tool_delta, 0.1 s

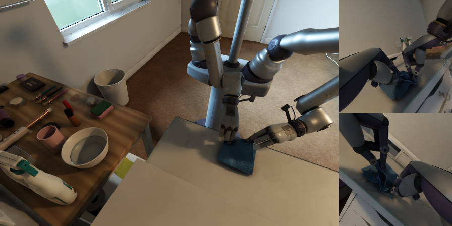R 216 598 397, -7 96 -28, -25 -29 -93, 0, tips 16 44 138, 23 56 138, 6 33 83, -11 28 71. L 288 564 367, -71 70 1, 63 63 47, 0, tips 13 -46 137, 23 -55 138, 6 -34 82, -11 -28 70. Camera 1358, -3 73 69, 100 5 0

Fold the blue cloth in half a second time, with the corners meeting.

R500499503500500500500t505535484i497468482m500499496r500500500 L497516504t508469486i497530483m500501497r500499500
